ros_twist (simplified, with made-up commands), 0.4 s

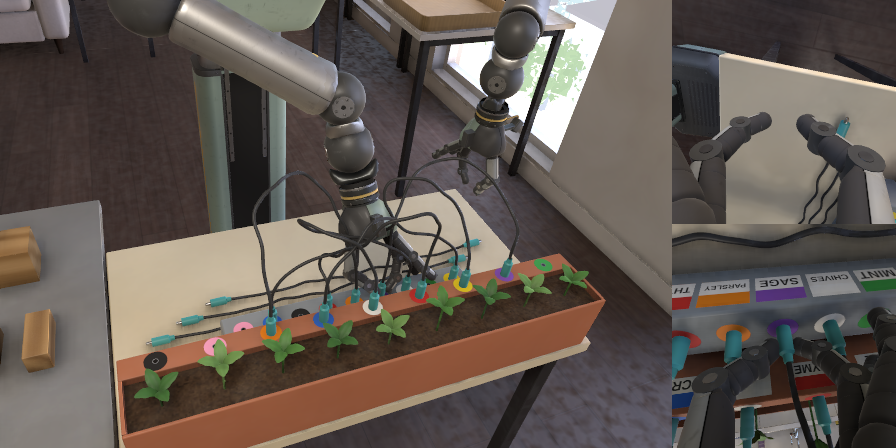R 645 47 80, 47 12 -88, -6 99 10, 6, tips 0 -11 143, 23 78 145, 0 13 145, -23 84 143. L 439 356 84, -1 1 -100, 100 10 -1, 22, tips 0 21 145, 23 -103 129, 0 -19 146, -23 -102 129. Base. Camera 1162 -278 711, -70 32 -64, 36 93 7

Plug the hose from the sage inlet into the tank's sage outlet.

right_twist: {linear: {x: 0.001, y: 0.002, z: 0.015}, angular: {x: 0.00, y: 0.00, z: 0.00}}
right_gripper: {position: 0.000}
right_thumb: {thumb_x: 0.000, thumb_y: -0.069, thumb_z: 0.040}
right_index: {index_x: 0.000, index_y: 0.035, index_z: -0.020}
right_middle: {middle_x: 0.000, middle_y: 0.088, middle_z: 0.062}
right_ring: {ring_x: 0.000, ring_y: 0.028, ring_z: -0.020}
left_twist: {linear: {x: 0.001, y: 0.000, z: 0.000}, angular: {x: 0.00, y: 0.00, z: 0.00}}
left_gripper: {position: 0.022}
left_thumb: {thumb_x: 0.000, thumb_y: 0.000, thumb_z: 0.000}
left_index: {index_x: 0.000, index_y: 0.000, index_z: 0.000}
left_middle: {middle_x: 0.000, middle_y: 0.000, middle_z: 0.000}
left_ring: {ring_x: 0.000, ring_y: 0.000, ring_z: 0.000}
cmd_vel: {linear: {x: 0.000, y: 0.000}, angular: {z: 0.000}}
